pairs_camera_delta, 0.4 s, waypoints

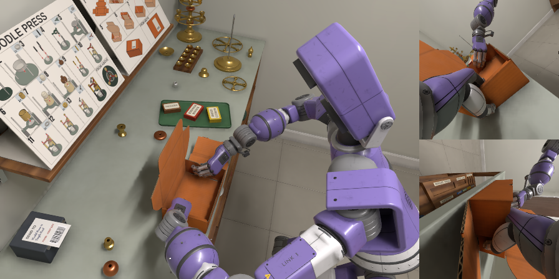R -46 118 1266, -84 25 49, -22 67 -71, 0, tips 15 38 124, 21 53 125, 4 52 125, -13 52 121. L -102 269 1110, -23 53 81, -30 76 -58, 19, tips 15 -34 123, 21 -68 125, 4 -68 125, -13 -67 122. Base. Camera 1000, 8 -71 -69

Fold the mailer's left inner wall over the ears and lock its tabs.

R: position x=-1 y=+4 z=+7 rotation rx=+0.5 ry=-0.6 rz=+0.6 thumb thumb_x=+2 thumb_y=+4 thumb_z=-1 index index_x=-1 index_y=-3 index_z=-1 middle middle_x=+0 middle_y=-1 middle_z=-1 ring ring_x=+0 ring_y=+0 ring_z=+0 | L: position x=-2 y=+3 z=-2 rotation rx=+4.0 ry=+1.0 rz=-1.0 grip=-19 thumb thumb_x=+3 thumb_y=-20 thumb_z=-7 index index_x=-1 index_y=+18 index_z=-5 middle middle_x=+0 middle_y=+12 middle_z=-4 ring ring_x=+0 ring_y=+5 ring_z=-1 | base forward=+0 left=+0 turn_left=+0.0
